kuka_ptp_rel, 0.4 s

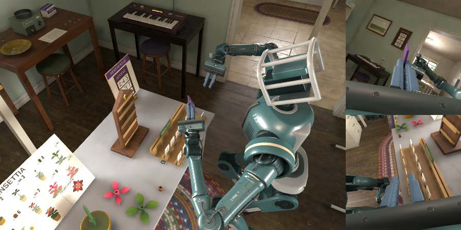R joints 89 84 -75 122 -45 60 -48, 375 -200 1021, 15 81 -57, 98 -18 1, 20. L joints 58 59 -69 128 -119 -20 32, 406 41 1085, 31 -86 40, -94 -20 28, 3. Torso joints 298. Base. Camera 223 839 1893, 22 -65 -73, -95 -31 0

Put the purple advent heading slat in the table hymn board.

R: PTP_REL {A1 0.04, A2 -0.14, A3 0.01, A4 0.02, A5 -0.13, A6 -0.03, A7 0.21}
L: PTP_REL {A1 0.05, A2 0.14, A3 -0.11, A4 -0.05, A5 -0.15, A6 -0.21, A7 0.22}
L: GRIP(3.9)
SET_base({forward 14.3, left 24.9, turn_left 0.87})
